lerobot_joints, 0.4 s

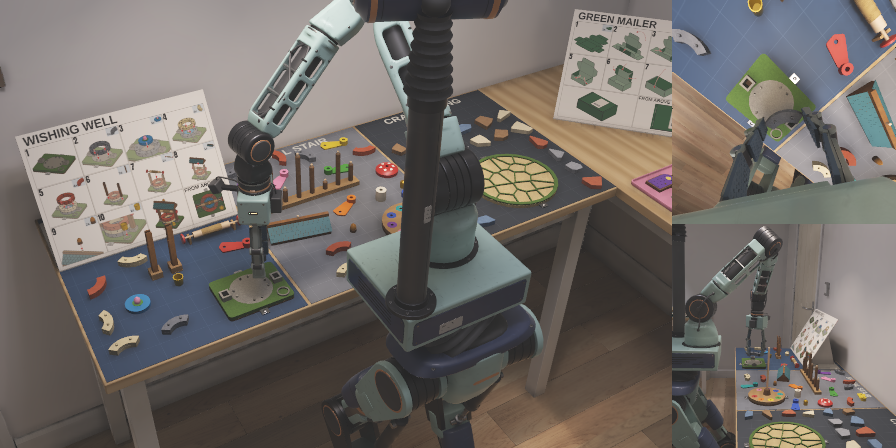R joints 5 41 65 130 -56 46 39, 266 274 883, 0 0 -100, 87 -50 0, 63. Torso joints 355. Base. Camera -903 734 1957, 69 -38 -62, -48 -88 0
{"j1.pos": 4.8, "j2.pos": 40.6, "j3.pos": 64.6, "j4.pos": 129.8, "j5.pos": -55.5, "j6.pos": 45.8, "j7.pos": 38.6, "grip.pos": 45, "t1.pos": 355.3, "forward.pos": 0.0, "left.pos": 0.0, "turn_left.pos": 0.0}

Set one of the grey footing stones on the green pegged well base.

{"j1.pos": 1.4, "j2.pos": 45.3, "j3.pos": 66.7, "j4.pos": 125.7, "j5.pos": -58.3, "j6.pos": 50.1, "j7.pos": 25.5, "grip.pos": 39, "t1.pos": 356.7, "forward.pos": -0.2, "left.pos": 0.1, "turn_left.pos": 0.0}
